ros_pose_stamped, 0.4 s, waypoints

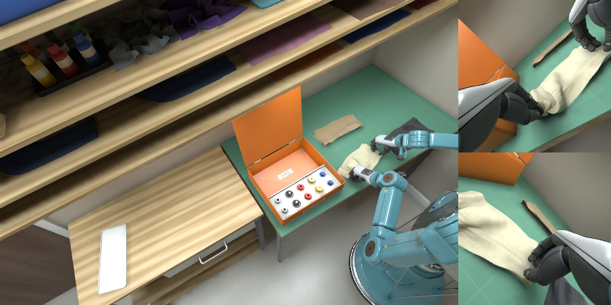R 467 -97 16, 1 0 -100, 99 16 1, 16, tips 15 31 124, 21 62 125, 4 62 125. L 402 95 26, 11 2 -99, -98 -16 -11, 0, tips 13 -44 124, 21 -49 125, 5 -48 125. Base. Camera 115 719 1178, 54 -14 -83, -47 -87 -16
right_pose: {position: {x: 0.4666, y: -0.0965, z: 0.0159}, orientation: {x: 0.649, y: 0.761, z: 0.006, w: 0.004}}
right_gripper: {position: 0.0158}
right_thumb: {thumb_x: 0.0150, thumb_y: 0.0310, thumb_z: 0.1244}
right_index: {index_x: 0.0211, index_y: 0.0616, index_z: 0.1251}
right_middle: {middle_x: 0.0044, middle_y: 0.0620, middle_z: 0.1254}
left_pose: {position: {x: 0.4023, y: 0.0950, z: 0.0259}, orientation: {x: -0.760, y: 0.648, z: -0.036, w: 0.043}}
left_gripper: {position: 0.0000}
left_thumb: {thumb_x: 0.0127, thumb_y: -0.0442, thumb_z: 0.1239}
left_index: {index_x: 0.0213, index_y: -0.0489, index_z: 0.1252}
left_middle: {middle_x: 0.0045, middle_y: -0.0484, middle_z: 0.1245}
base: {forward: 0.0000, left: 0.0000, turn_left: 0.000}

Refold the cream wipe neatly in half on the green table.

right_pose: {position: {x: 0.4660, y: -0.0969, z: 0.0135}, orientation: {x: 0.649, y: 0.761, z: 0.006, w: 0.004}}
right_gripper: {position: 0.0161}
right_thumb: {thumb_x: 0.0161, thumb_y: 0.0306, thumb_z: 0.1246}
right_index: {index_x: 0.0211, index_y: 0.0618, index_z: 0.1252}
right_middle: {middle_x: 0.0042, middle_y: 0.0618, middle_z: 0.1253}
left_pose: {position: {x: 0.3993, y: 0.1037, z: 0.0268}, orientation: {x: -0.762, y: 0.646, z: -0.031, w: 0.035}}
left_thumb: {thumb_x: 0.0174, thumb_y: -0.0658, thumb_z: 0.1134}
left_index: {index_x: 0.0191, index_y: -0.0320, index_z: 0.1176}
left_middle: {middle_x: 0.0049, middle_y: -0.0419, middle_z: 0.1211}
base: {forward: 0.0000, left: -0.0002, turn_left: 0.000}
